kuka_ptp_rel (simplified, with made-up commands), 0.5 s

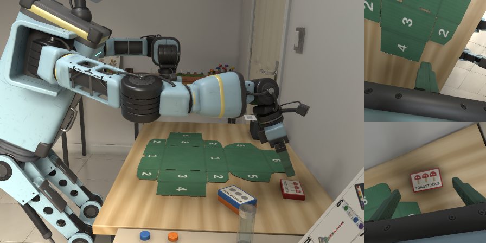R joints 101 43 -69 59 61 -71 34, 709 -437 86, 40 -13 -91, -30 -95 1, 106. L joints 117 19 -90 110 89 -89 -3, 417 25 121, 1 0 -100, -100 6 -1, 0. Torso joints 403. Base. Camera 326 -1193 437, 12 95 -29, 99 -12 2

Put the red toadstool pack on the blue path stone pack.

R: PTP_REL {A1 -2.76, A2 -2.94, A3 0.23, A4 -6.02, A5 -0.81, A6 4.54, A7 -2.20}
